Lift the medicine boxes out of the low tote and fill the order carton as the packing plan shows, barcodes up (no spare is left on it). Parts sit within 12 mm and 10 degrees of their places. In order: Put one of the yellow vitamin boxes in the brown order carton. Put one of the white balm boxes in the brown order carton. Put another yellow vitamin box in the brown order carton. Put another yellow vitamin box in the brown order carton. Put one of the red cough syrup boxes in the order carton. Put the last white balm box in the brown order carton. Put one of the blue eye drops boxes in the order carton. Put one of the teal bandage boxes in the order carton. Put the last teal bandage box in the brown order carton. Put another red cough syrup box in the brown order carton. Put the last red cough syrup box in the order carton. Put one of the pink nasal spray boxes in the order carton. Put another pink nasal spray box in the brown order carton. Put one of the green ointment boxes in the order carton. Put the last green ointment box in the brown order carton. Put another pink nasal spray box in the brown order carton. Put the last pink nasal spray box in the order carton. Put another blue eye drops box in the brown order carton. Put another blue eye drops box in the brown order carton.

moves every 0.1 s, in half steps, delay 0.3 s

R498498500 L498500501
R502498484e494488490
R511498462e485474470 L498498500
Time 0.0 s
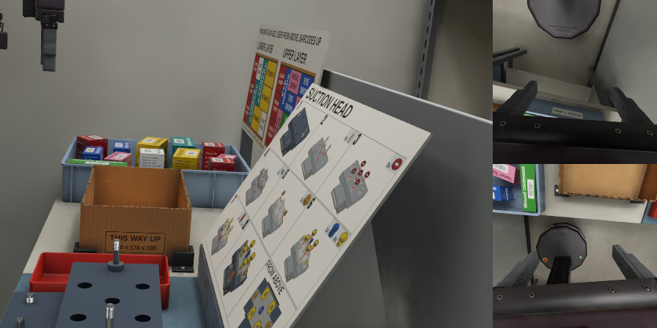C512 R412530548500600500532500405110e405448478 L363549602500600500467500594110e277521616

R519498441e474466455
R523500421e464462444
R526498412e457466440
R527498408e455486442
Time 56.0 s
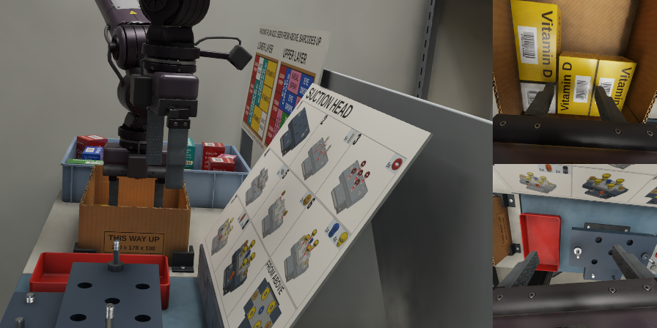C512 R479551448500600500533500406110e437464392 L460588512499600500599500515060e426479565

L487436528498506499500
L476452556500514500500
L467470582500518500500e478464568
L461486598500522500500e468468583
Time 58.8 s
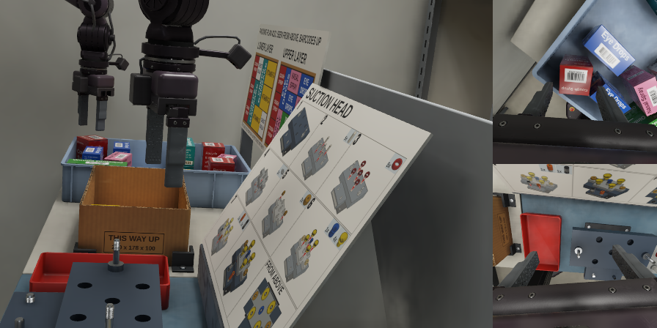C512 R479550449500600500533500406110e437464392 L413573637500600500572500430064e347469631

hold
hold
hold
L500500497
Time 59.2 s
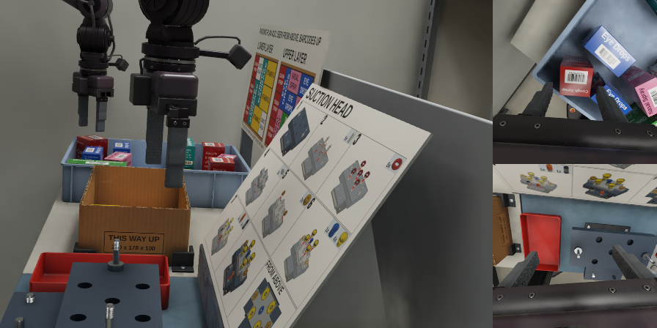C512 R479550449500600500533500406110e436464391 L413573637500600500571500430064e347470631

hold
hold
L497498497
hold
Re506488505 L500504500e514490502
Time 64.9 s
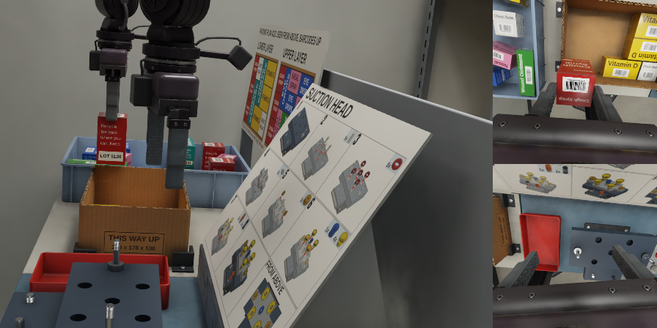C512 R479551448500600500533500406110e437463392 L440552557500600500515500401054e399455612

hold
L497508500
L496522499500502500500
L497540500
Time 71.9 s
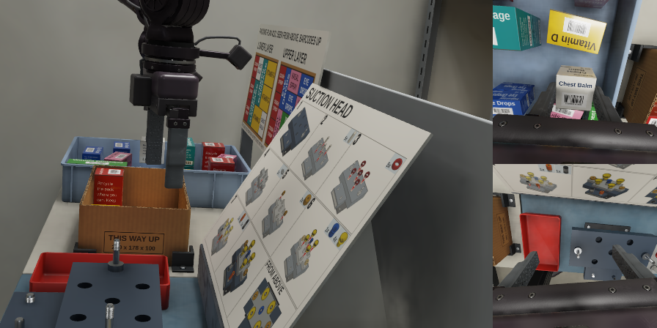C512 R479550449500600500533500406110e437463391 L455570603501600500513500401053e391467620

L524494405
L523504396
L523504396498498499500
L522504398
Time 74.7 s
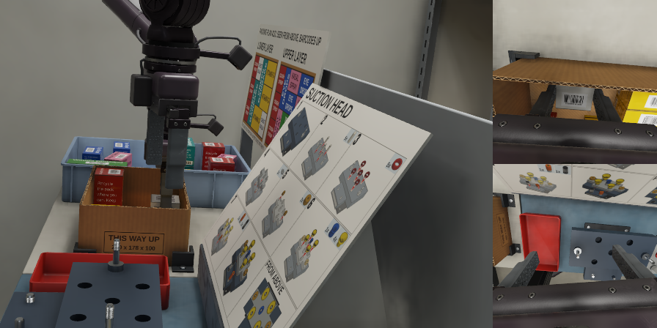C512 R479551448500600500533500406110e437463392 L470591547500600500514500401053e419481586

L497500500500500500514
L497500500500500500506
hold
hold
hold
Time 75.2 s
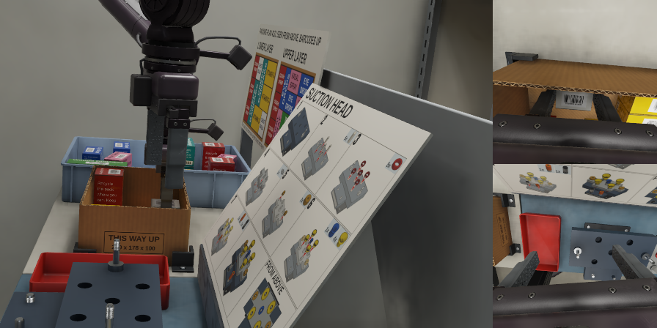C512 R479550448500600500533500406110e437463392 L470592547500600500515500401053e420482585

hold
L497494500
L497474500
L497450503
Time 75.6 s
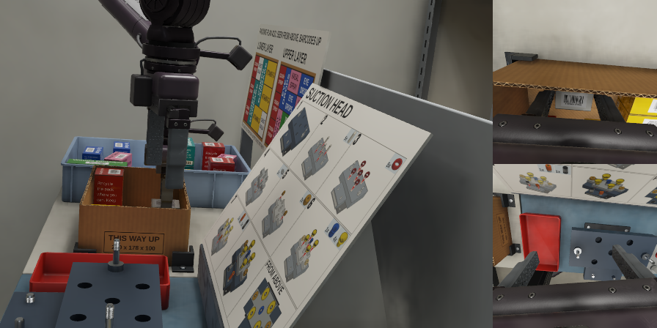C512 R479551448500600500533500406110e437463392 L470593547500600500514500401059e420482585

L497424503
L495410503500496500492
L486424517500484500500
L473452535500472500500
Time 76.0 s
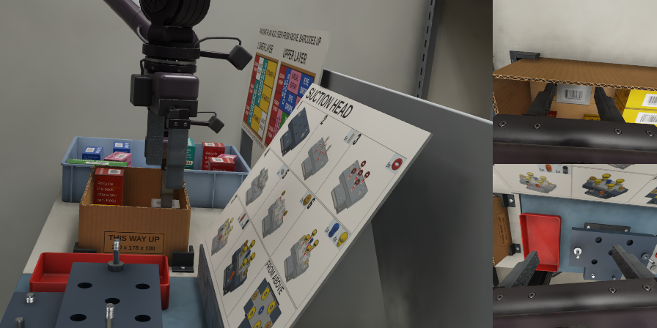C512 R479551448500600500533500406110e437463392 L470585547500600500514500401059e419476588

L463474550500466500500e472484547
L455486559499464502500
L451494560499464502500
L454498560500462500500
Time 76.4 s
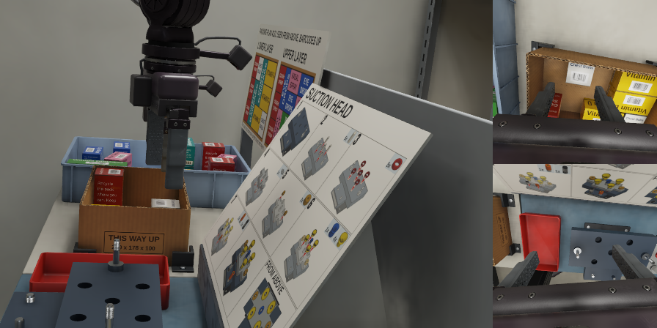C512 R479551448500600500533500406110e437463392 L466571552501600500529500404056e414470598

L452500562500462500500
L451500560500464500500
L452500559500464500500
L454498560500462500500
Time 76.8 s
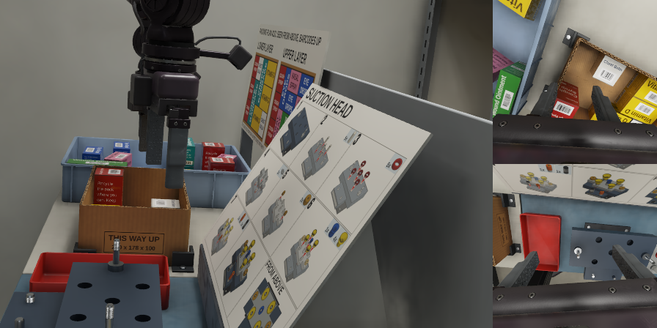C512 R479550449500600500533500406110e437463392 L456570565500600500555500417051e403470611

L452498562500462500500
L452500562500464500500
L454500560500464500500e446496530
L454500560500462500500
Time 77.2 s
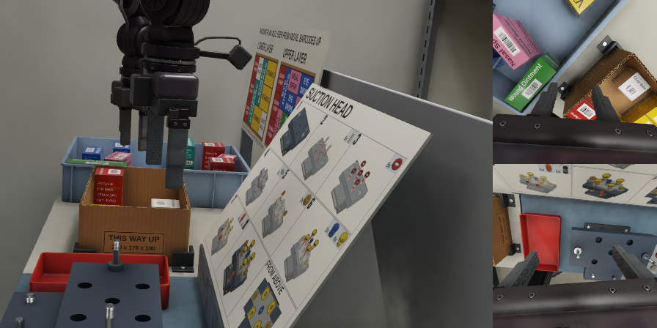C512 R479550448500600500533500406110e437463392 L447569577500600500574500433051e393471618

L454498560500462500500
L454500560499464502500
L452500559499464502500
L454500560500462500500
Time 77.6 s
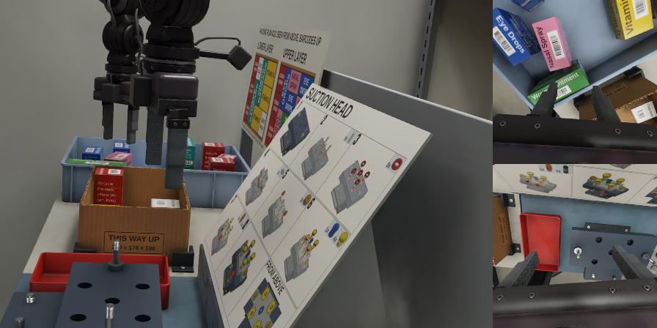C512 R479551448500600500533500406110e437463392 L437570591501600500591500457051e379470626

L454504560501462498500
L456510557500464500500
L462522547500466500500
L473532535500472500500
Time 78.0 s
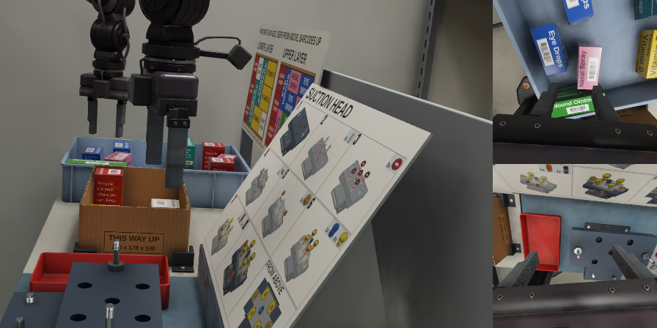C512 R479550449500600500533500406110e437463392 L427570604500600500599500485051e364471630

L484530518502484501500
L493524505
L498512499
Le507492501
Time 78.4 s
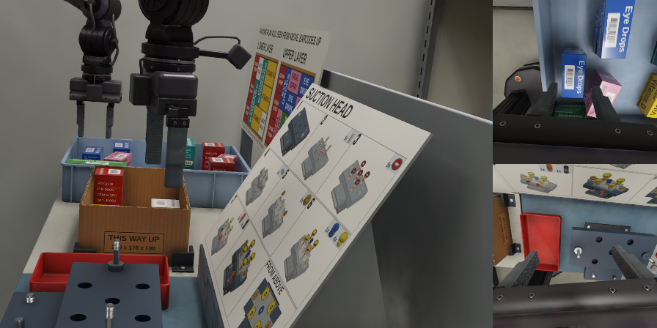C512 R479550449500600500533500406110e437463392 L420574615500600499599500511051e355473631

hold
hold
L500508497
L500516497
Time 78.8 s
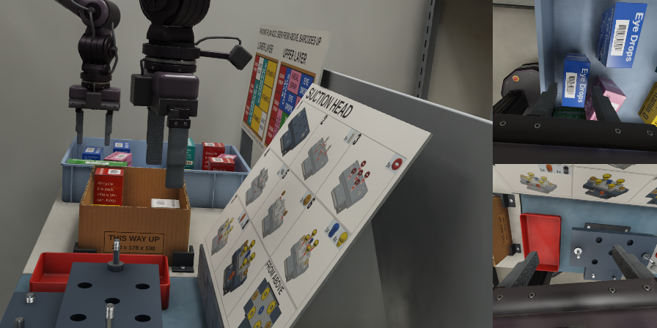C512 R479550449500600500533500406110e437463392 L419578616500600500599500513051e356473631

L498522499
L498524499
L498516499
hold
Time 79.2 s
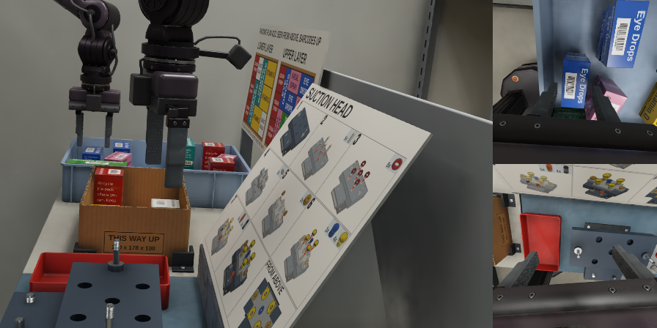C512 R479550449500600500533500406110e437463392 L419580615500600500599500513051e357474630

hold
L500498500498500499482
L500498500
hold
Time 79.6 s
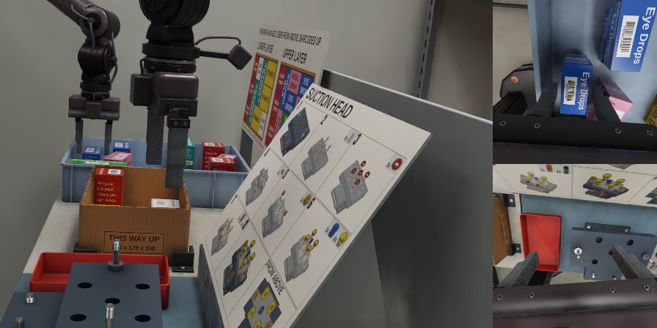C512 R479550449500600500533500406110e437463392 L419583615500600500599500513051e358474630

hold
hold
hold
hold
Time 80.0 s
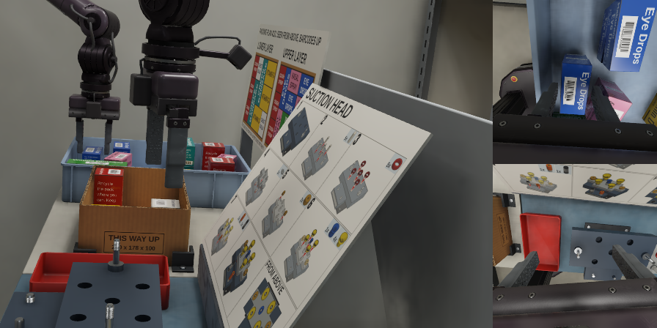C512 R479550449500600500533500406110e437463392 L419583615500600499599500513042e358474630

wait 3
L498498499
hold
hold
L497476497
L497452497
L497430497
L500418494
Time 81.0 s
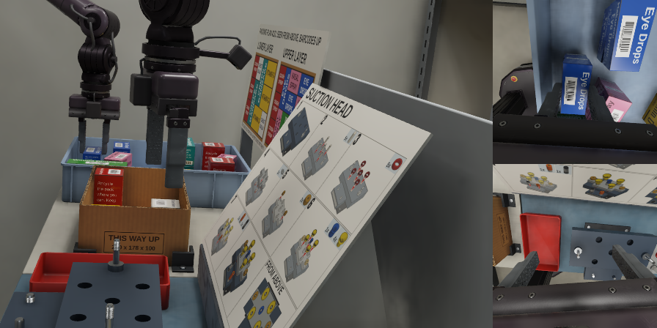C512 R479550449500600500533500406110e437463392 L419581615500600499599500513038e357474630

L511428475
L525450453502500501500
L537474429
L546492413500500500500e579492491
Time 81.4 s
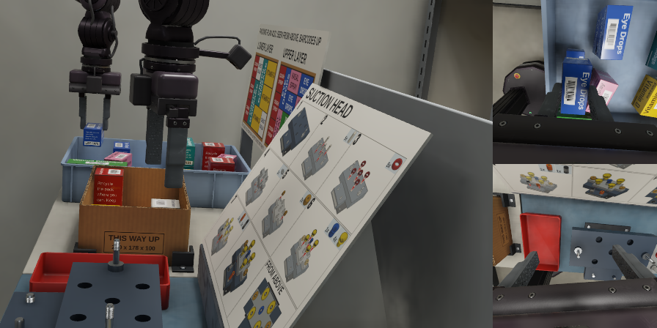C512 R479550449500600500533500406110e437463392 L420567614501600500599499513038e353471631

L547500406e590496485
L548500404e592502479
L545502404e594498467
L547502406e598486460
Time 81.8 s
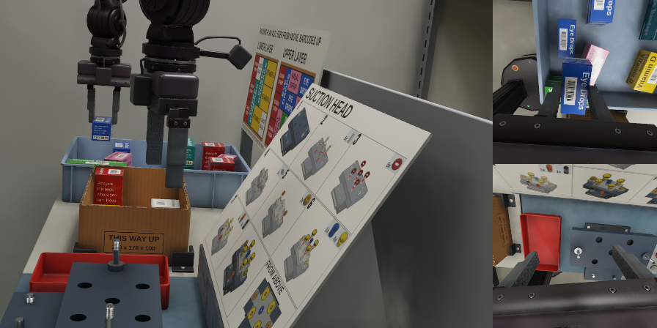C512 R479550449500600500533500406110e437463392 L429562598500600500599500513038e364469630

L548502407e594488455
Re505502504 L548502407e588500446
L545502407e583506440
L547500408500498497500e576508436
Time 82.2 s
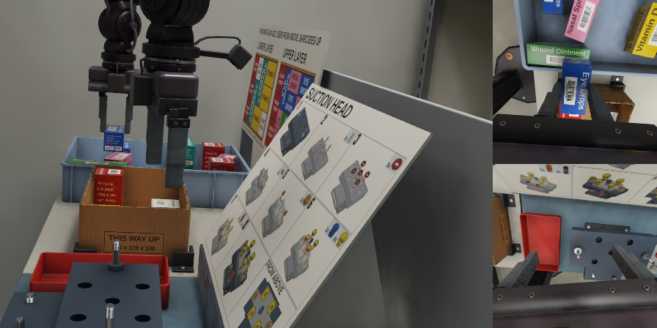C512 R479550449500600500533500406110e437463392 L440563577500600500599500513038e385468623

L547500408e574492426
L545502407e572490417
L547500408500500500500e564500413
L545502407e557492409
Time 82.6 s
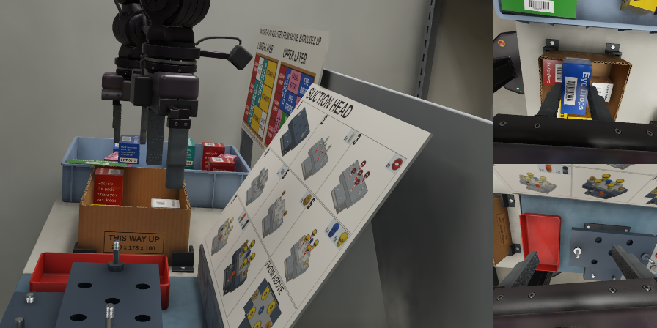C512 R479550448500600500533500406110e437463392 L451564556500600500599500514038e404468610

L547502408e550492405
L546500410e541504406
L544502412e534512402
L541502419
